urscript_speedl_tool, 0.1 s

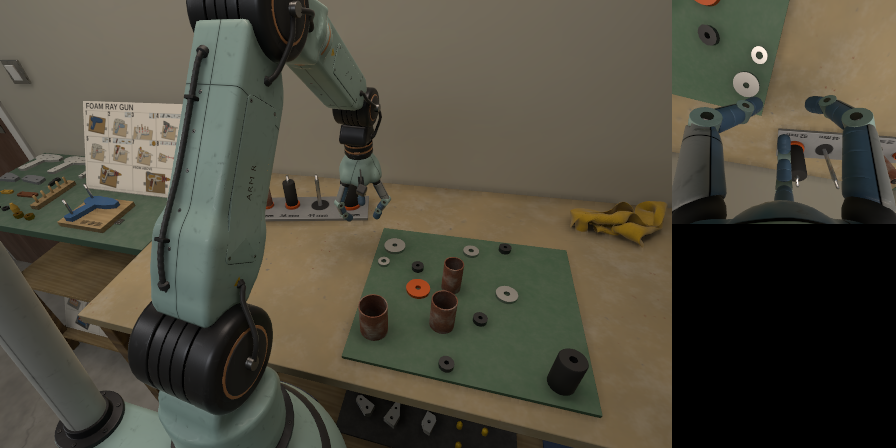R 14 530 716, 0 100 1, -86 0 50, 55, tips 0 -36 146, 31 18 147, -31 18 146. Base. Camera 664, -6 62 78, 100 9 0

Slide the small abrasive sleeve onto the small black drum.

speedl(in_tool([0.033, -0.233, 0.015, 0.00, 0.00, 0.00]), a=5)
rq_move(155)
set_thumb([0.000, 0.000, 0.000])
set_index([0.000, 0.000, 0.000])
set_middle([0.000, 0.000, 0.000])
set_base([0.000, 0.000, 0.00])
